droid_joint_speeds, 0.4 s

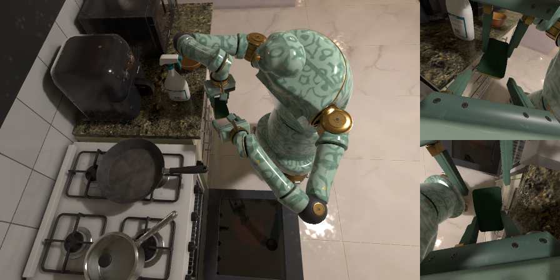R joints 134 29 -67 120 -121 138 144, 473 -96 875, 9 1 -100, 98 -18 8, 46. L joints 109 41 -69 124 124 -53 -12, 492 -28 847, -10 -88 -47, -98 17 -11, 79. Torso joints 25. Camera 758 436 1715, -17 -43 -89, -85 52 -8

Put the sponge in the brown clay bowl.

[0.00, 0.31, 0.12, 0.20, 0.05, 0.05, 0.05, 0.61, -0.38, 0.53, -0.03, 0.22, -0.07, -0.08, -0.55, 0.28, 0.000]
